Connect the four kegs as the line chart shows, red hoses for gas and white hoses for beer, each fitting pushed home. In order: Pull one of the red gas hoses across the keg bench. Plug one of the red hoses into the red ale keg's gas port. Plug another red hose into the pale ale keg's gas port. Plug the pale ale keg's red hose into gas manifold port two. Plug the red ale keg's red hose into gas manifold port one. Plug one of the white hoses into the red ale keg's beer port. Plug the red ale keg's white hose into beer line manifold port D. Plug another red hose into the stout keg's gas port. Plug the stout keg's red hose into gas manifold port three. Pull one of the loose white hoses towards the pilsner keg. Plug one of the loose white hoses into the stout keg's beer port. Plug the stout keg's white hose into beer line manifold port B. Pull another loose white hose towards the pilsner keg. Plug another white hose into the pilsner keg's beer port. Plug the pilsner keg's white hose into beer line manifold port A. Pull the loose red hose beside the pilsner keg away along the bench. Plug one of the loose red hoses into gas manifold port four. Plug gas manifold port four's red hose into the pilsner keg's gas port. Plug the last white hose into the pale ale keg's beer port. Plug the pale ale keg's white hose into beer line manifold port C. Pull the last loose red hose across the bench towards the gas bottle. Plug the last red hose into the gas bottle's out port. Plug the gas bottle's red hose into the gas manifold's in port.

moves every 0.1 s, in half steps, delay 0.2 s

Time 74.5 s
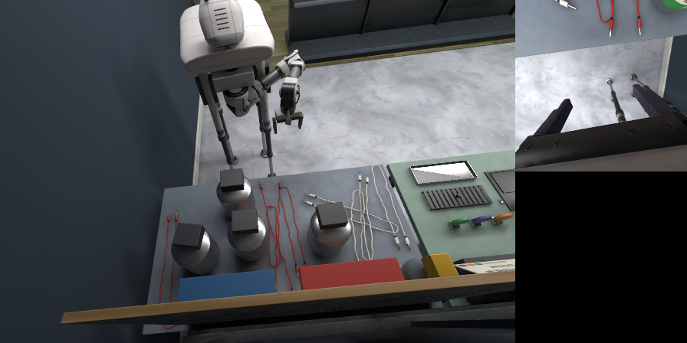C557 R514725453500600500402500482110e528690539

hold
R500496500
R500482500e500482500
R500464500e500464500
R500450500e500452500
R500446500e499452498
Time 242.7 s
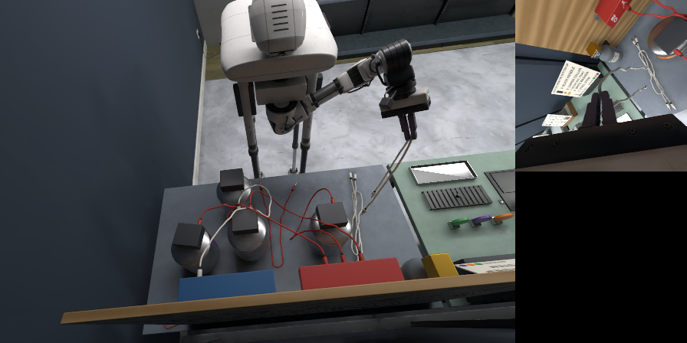C557 R597643365534578448424556534006e587657462

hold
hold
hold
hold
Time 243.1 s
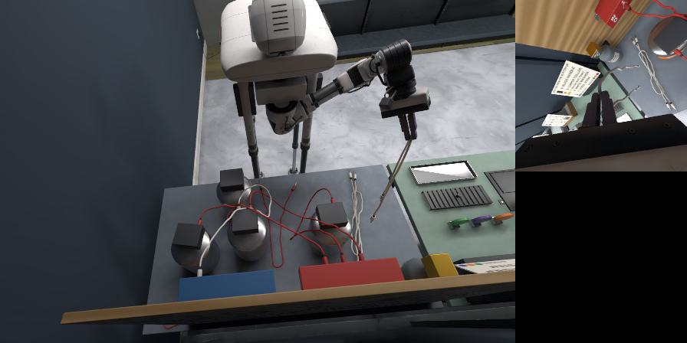C557 R597643365534578448424556534006e587657462

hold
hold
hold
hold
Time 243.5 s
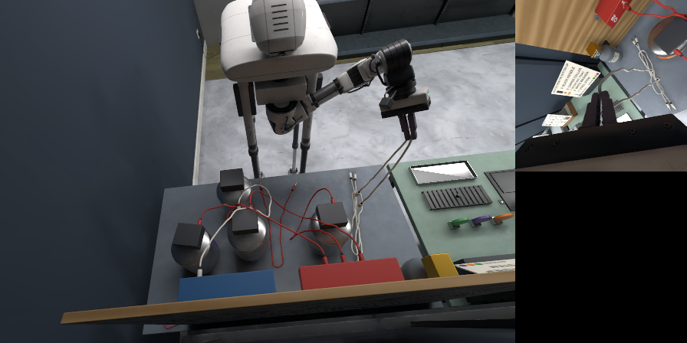C557 R597643365534578448424556534006e587657462

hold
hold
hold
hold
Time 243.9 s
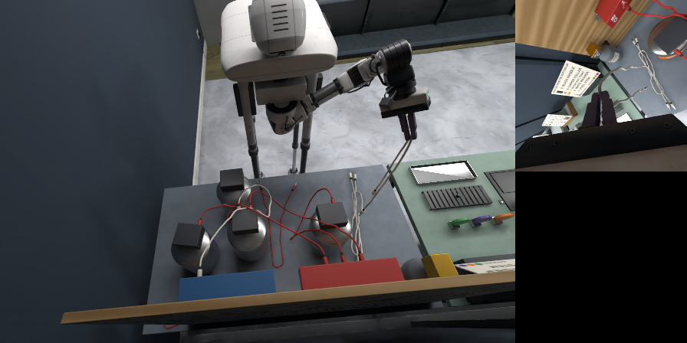C557 R597643365534578448424556534006e587657462

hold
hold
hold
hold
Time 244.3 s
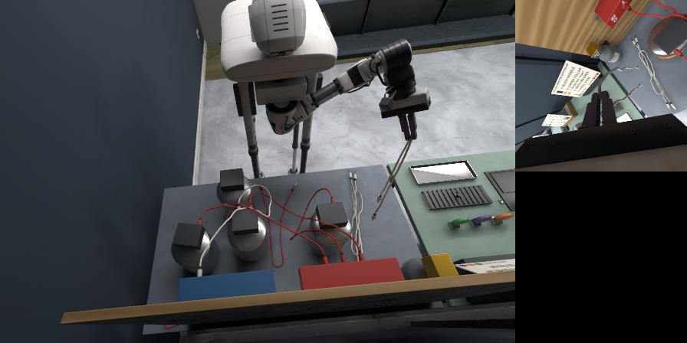C557 R597643365534578448424556534006e587657462

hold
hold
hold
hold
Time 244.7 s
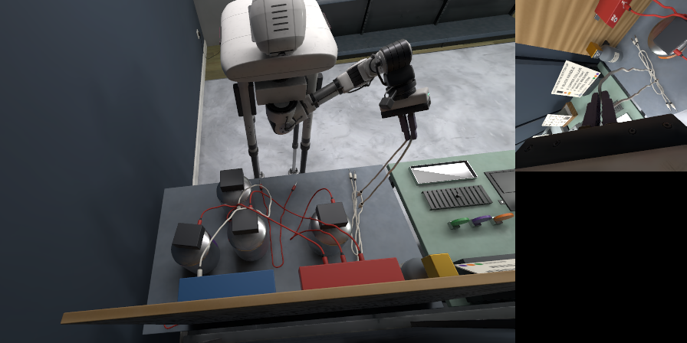C557 R597643365534578448424556534006e587657462

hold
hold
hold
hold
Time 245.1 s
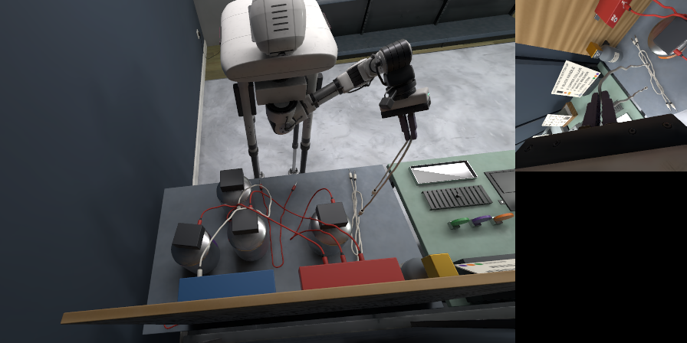C557 R597643365534578448424556534006e587657462

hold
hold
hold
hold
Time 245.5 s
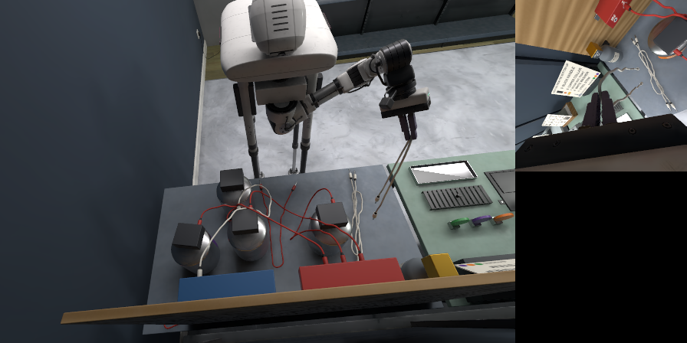C557 R597643365534578448424556534006e587657462

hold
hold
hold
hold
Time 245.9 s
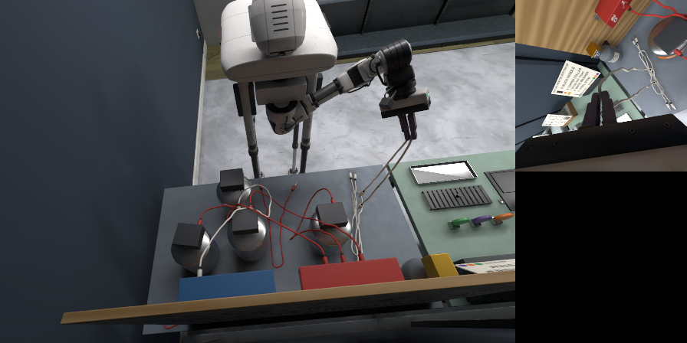C557 R597643365534578448424556534006e587657462

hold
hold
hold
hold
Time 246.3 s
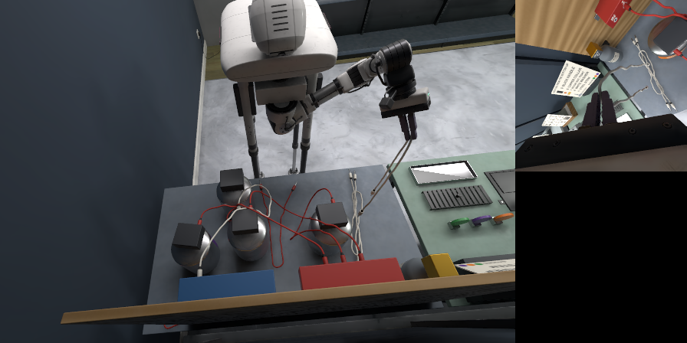C557 R597643365534578448424556534006e587657462

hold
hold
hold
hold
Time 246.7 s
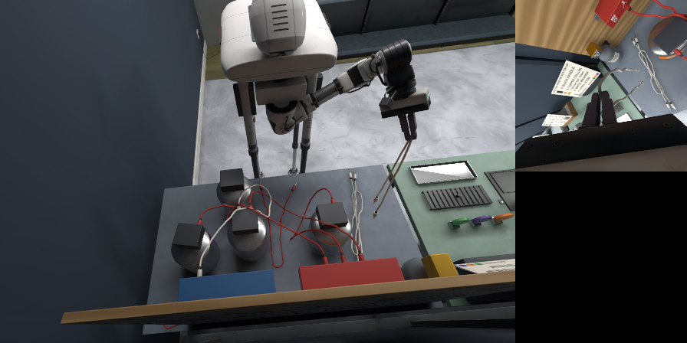C557 R597643365534578448424556534006e587657462

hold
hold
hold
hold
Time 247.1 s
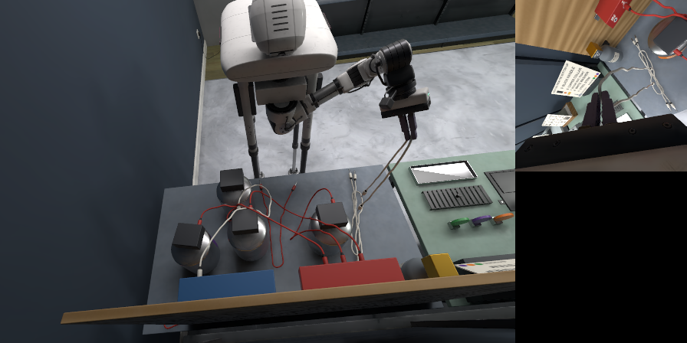C557 R597643365534578448424556534006e587657462

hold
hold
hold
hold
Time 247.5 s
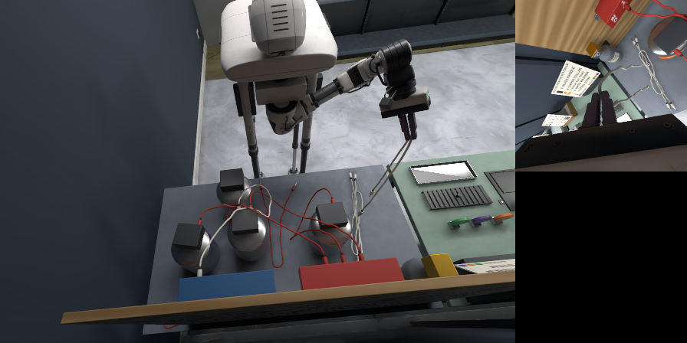C557 R597643365534578448424556534006e587657462

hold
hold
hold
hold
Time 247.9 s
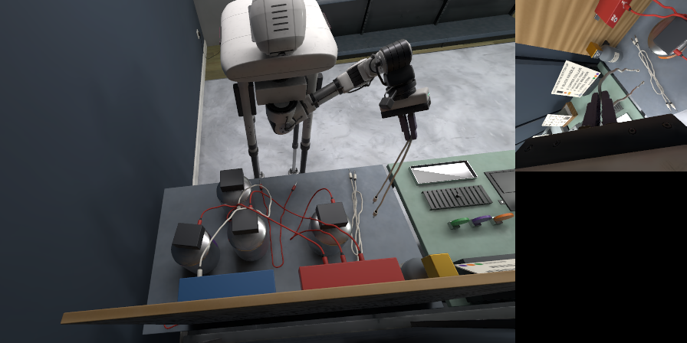C557 R597643365534578448424556534006e587657462

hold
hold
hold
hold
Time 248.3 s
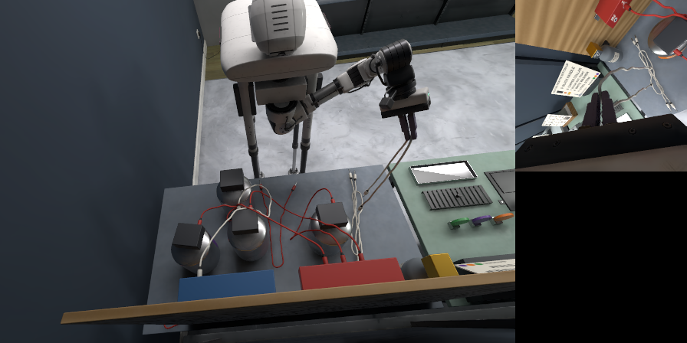C557 R597643365534578448424556534006e587657462

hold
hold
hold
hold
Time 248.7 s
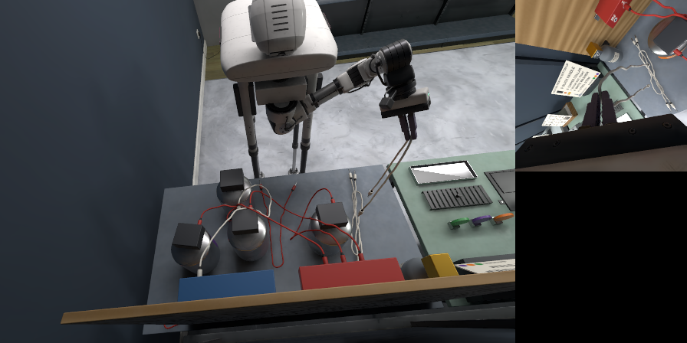C557 R597643365534578448424556534006e587657462

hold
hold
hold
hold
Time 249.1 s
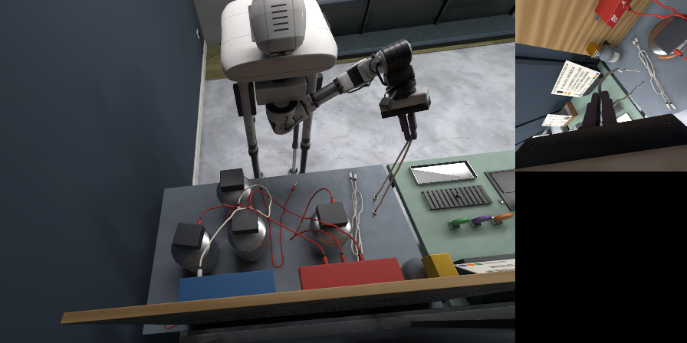C557 R597643365534578448424556534006e587657462

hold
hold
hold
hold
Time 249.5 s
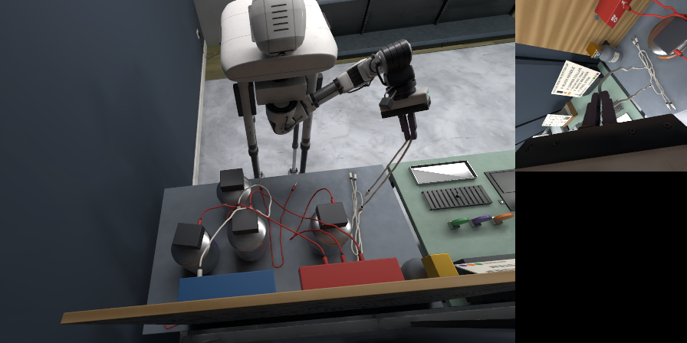C557 R597643365534578448424556534006e587657462

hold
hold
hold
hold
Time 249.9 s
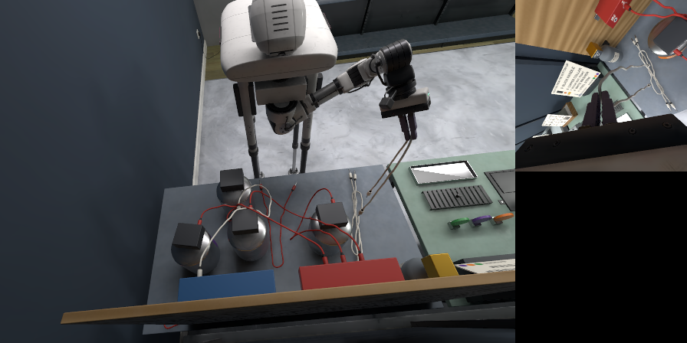C557 R597643365534578448424556534006e587657462

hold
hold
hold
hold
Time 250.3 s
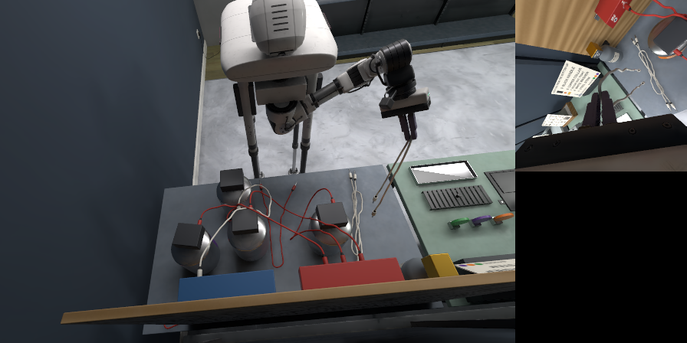C557 R597643365534578448424556534006e587657462

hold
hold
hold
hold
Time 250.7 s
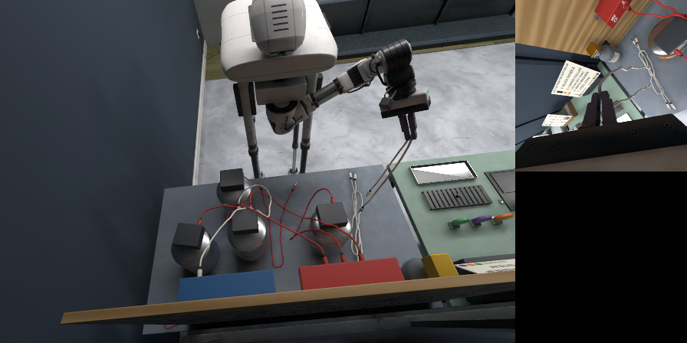C557 R597643365534578448424556534006e587657462

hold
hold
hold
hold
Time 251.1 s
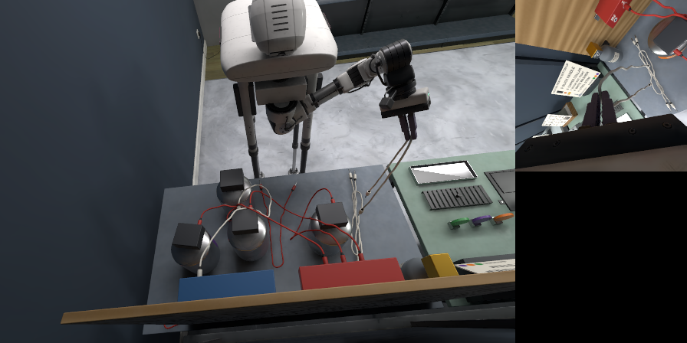C557 R597643365534578448424556534006e587657462

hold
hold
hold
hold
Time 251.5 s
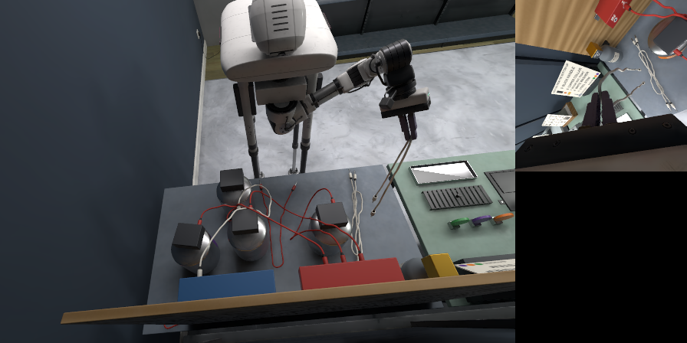C557 R597643365534578448424556534006e587657462

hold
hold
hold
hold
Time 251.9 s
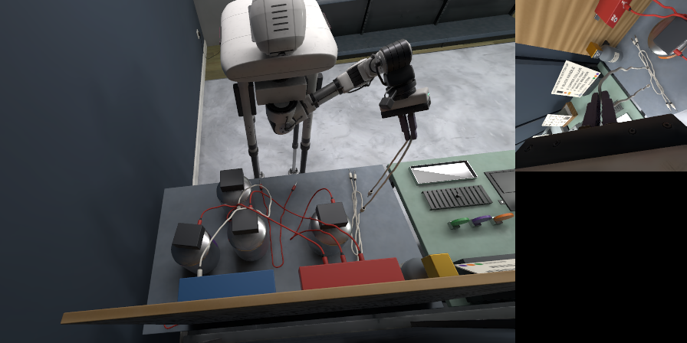C557 R597643365534578448424556534006e587657462

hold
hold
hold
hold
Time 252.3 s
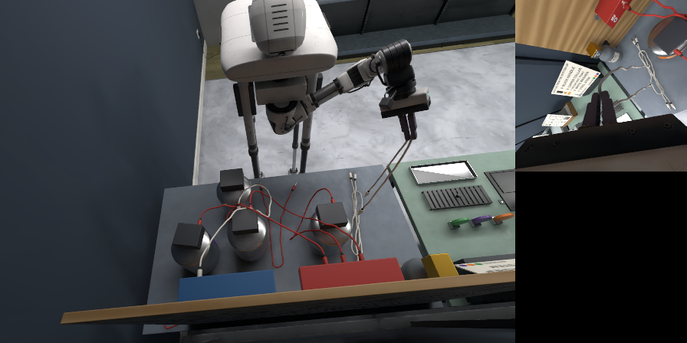C557 R597643365534578448424556534006e587657462

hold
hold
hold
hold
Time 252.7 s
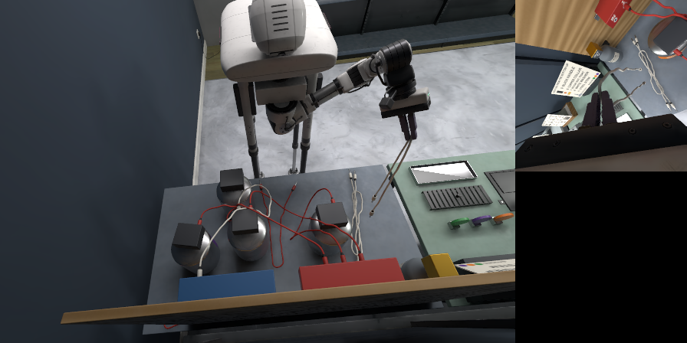C557 R597643365534578448424556534006e587657462

Re506508491
Re515522476
Re521532464
hold
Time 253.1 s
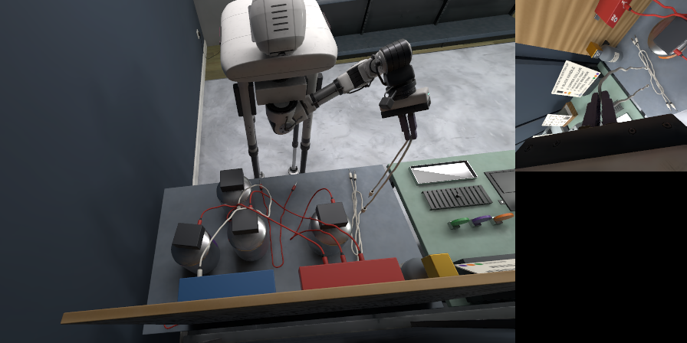C557 R597642365534578448424556534006e588659460

hold
Re504504495
R500500500
hold
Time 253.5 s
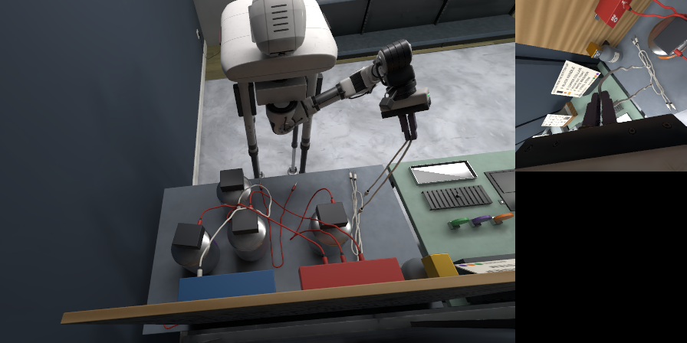C557 R597642365534578448424556534006e590662457

hold
B498499500
B489495500
B475488500
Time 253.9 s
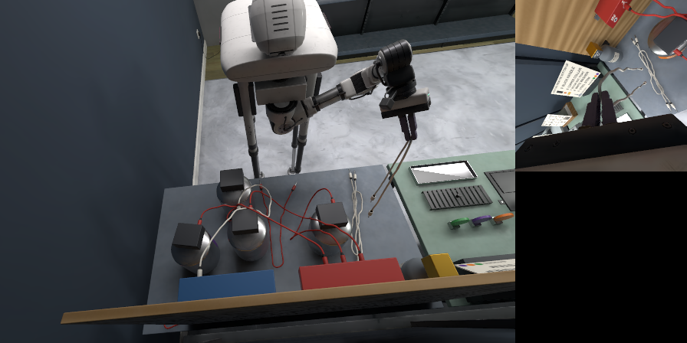C557 R597643365534578448424556534006e590662456

B461480500
B451475500
B446473500
B447474500
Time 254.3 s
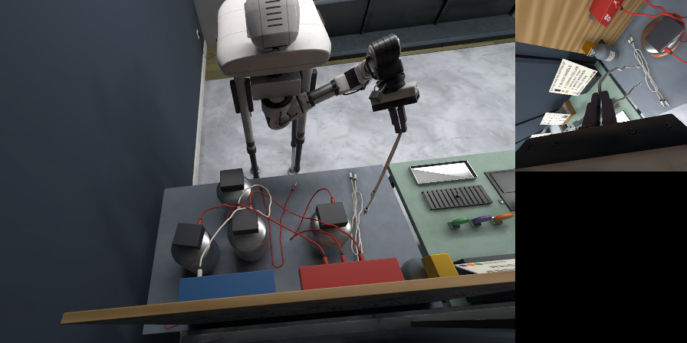C557 R589643378534578448424556534006e582662469

B454477500
B464482500
B478489500
hold
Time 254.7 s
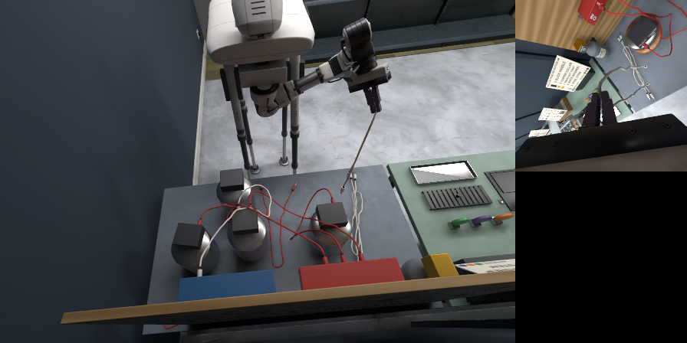C557 R577642397534578448424556534006e571662488

hold
hold
hold
hold
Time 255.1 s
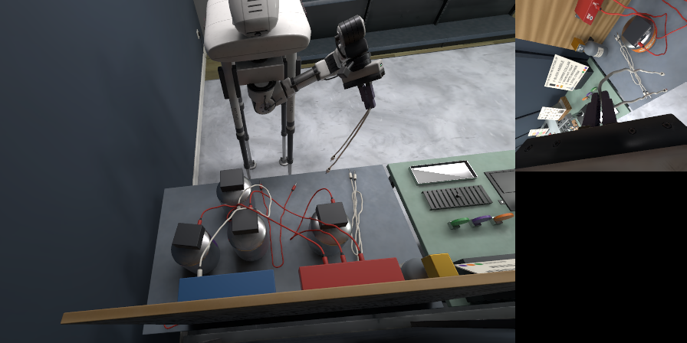C557 R577643397534578448424556534006e570662490

hold
hold
hold
hold
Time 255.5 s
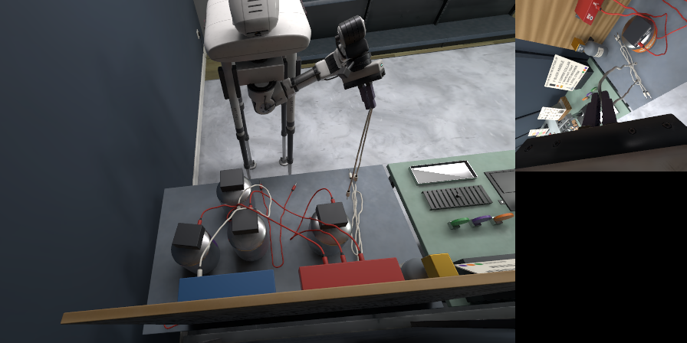C557 R577643398534578448424556534006e570662490

hold
hold
hold
R497504502505510494500e495494514
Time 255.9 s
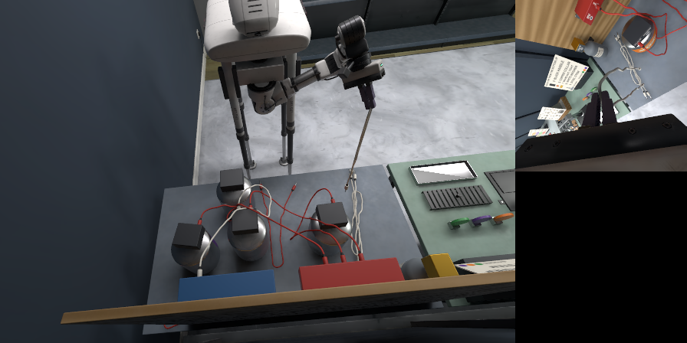C557 R577643398534578448424556534006e570662490

R495508504510520487500e489486526
R492514506514534479500e492494523
R490518507520544473500e501508514
R489522508523550470500e505514506
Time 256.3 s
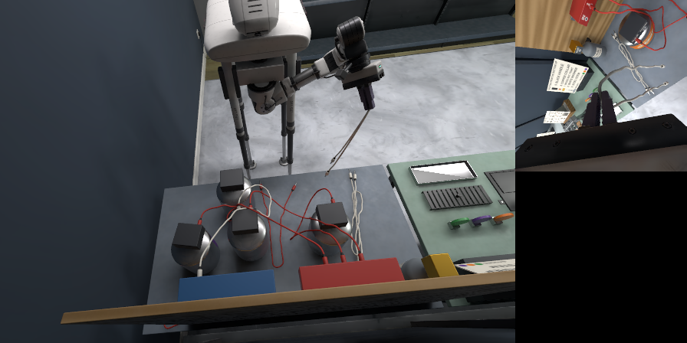C557 R576644399534579448434559546006e568661493

R490524510524550469500
R488524511526548468500e498502517
R490522510525548466500e489488526
R490520510526548465500e491492522
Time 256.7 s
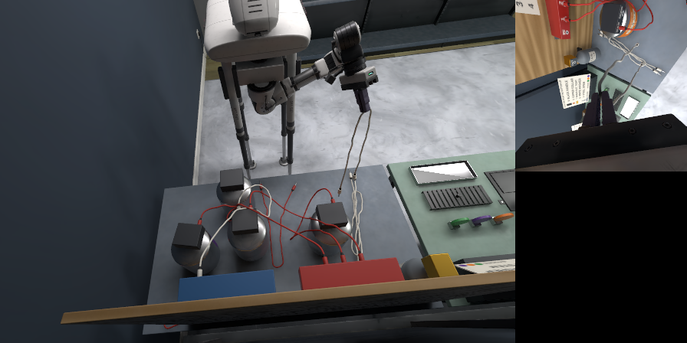C557 R573649401534580450474559576006e569663495

R490522510528548467500e498504511
R490522510528548467500e501506504
R490522510528546467500
R491522512528546464500
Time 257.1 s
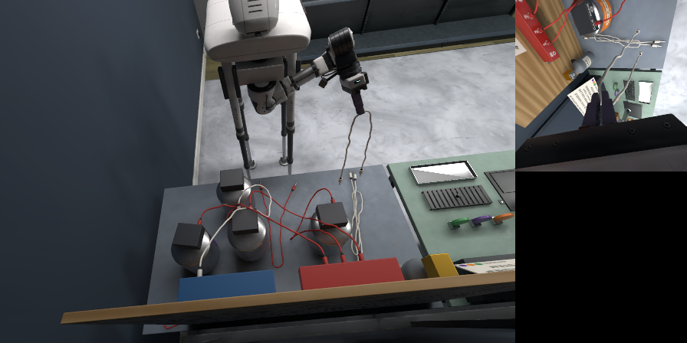C557 R572653402536581453510547588006e568663498

R492520509530544463500e497500510
R492520509530544463500e483480528
R492522509530544463500e481478532
R488526511531544464500e491494524
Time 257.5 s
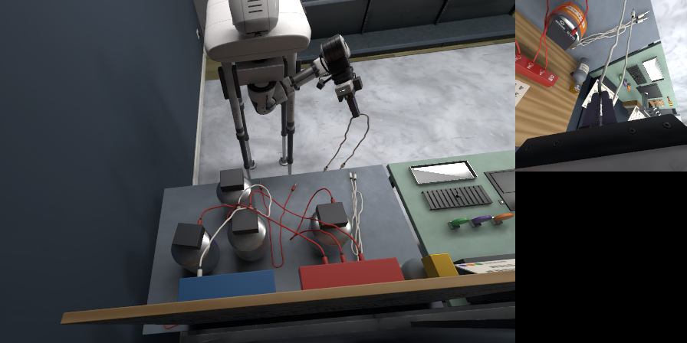C557 R570658404542580457547522586006e567663501

R483536510529540468500e500508513
R473558510521530482500e504522512
R462578509514518495500e508532511
R456588508508508507500e510536510
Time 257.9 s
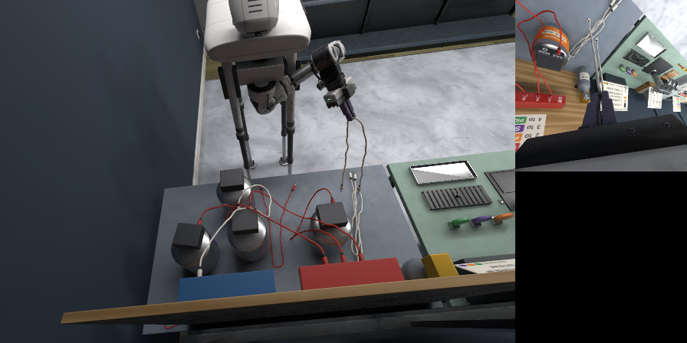C557 R566666406548578459570494571006e566663505

R452588506506504511500e512536509
R449590506505502514500e512536503
R444594505505502516500e512536499
R432598503508504521500e514536489
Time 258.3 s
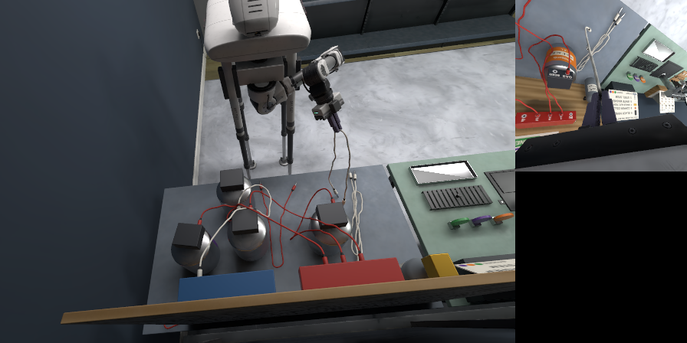C557 R557684408541582461574495567006e568671506

R421602504511504524500e516534481
R410604503514504529500e519532466
R402604503517504532500e518528454
R397604502520504533500e520526443
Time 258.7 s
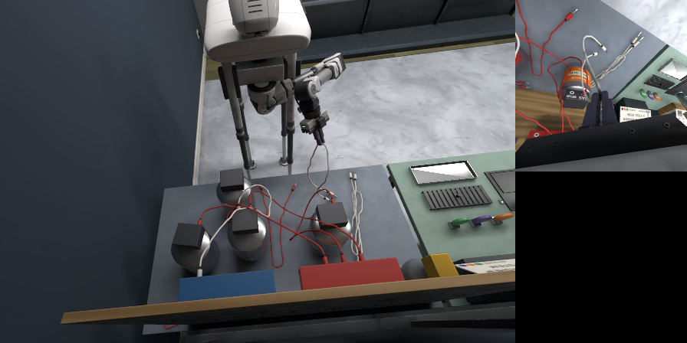C557 R542704409527590467575502566006e571677503

R398606504521504532500e519528438
R400606503522504529500e518532427
R404606502525502526500e516534415
R408608504527502522500e512536406
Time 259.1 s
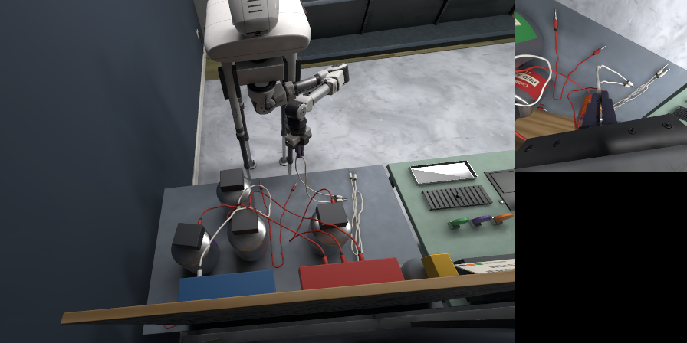C557 R521726410506598480576509565006e575683490

R412612509527502520500e506556401
R416614511529502516500e502572396
R420614510530500513500
R424616509532500509500
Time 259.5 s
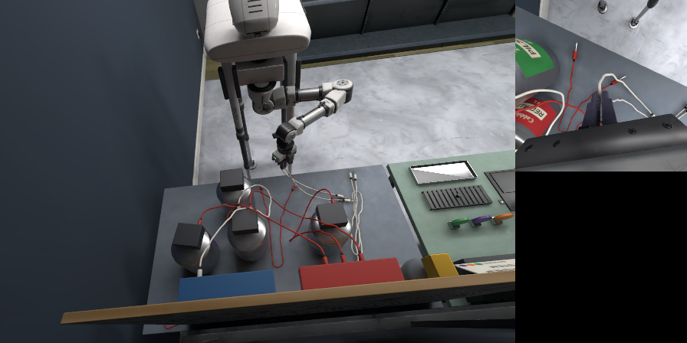C557 R503749411492600500575506565006e577694470

R429618508531500504500
R434614509530500500500e465564396
R442604509527500500500e460560410
R456580508520500497500e465550434
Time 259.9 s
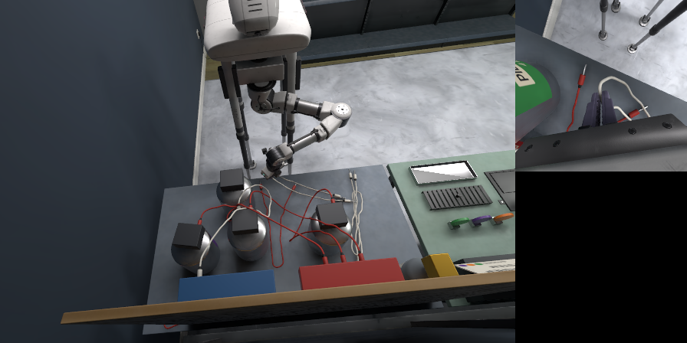C557 R488773413489597522575494565006e572708448

R471554504513500498500e475532456
R486526501
R494508499
hold
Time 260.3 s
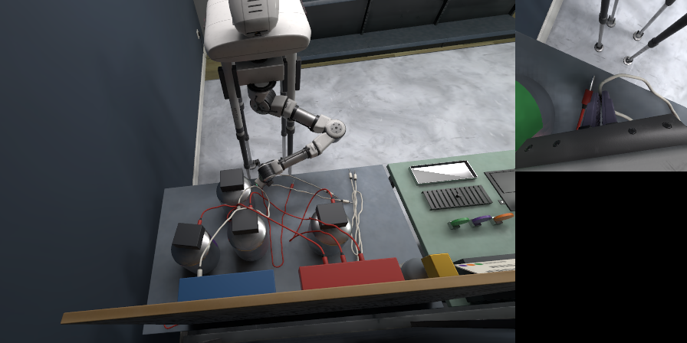C557 R482785414490594533575485564006e566715438

hold
hold
hold
R502500499
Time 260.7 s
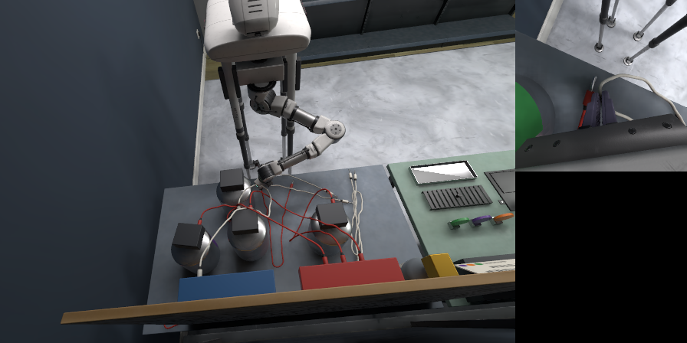C557 R482785414490594533575486564006e566715438

hold
hold
hold
R500500500500500500521
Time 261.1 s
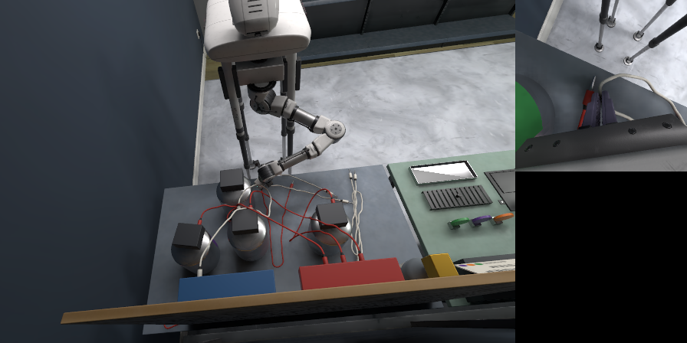C557 R482785414490594533575486564006e566715438

hold
hold
hold
hold
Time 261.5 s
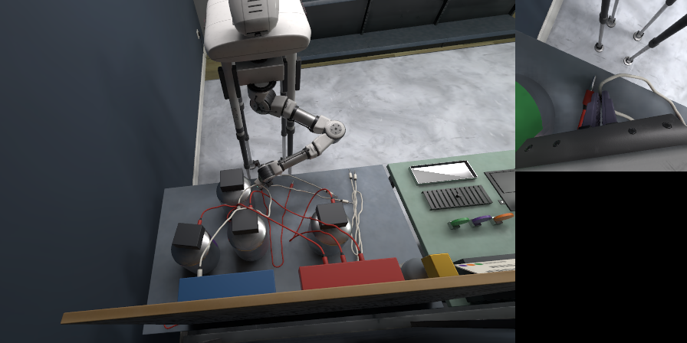C557 R482785414490594533575486564020e566715438

hold
hold
hold
R498474494491494512500
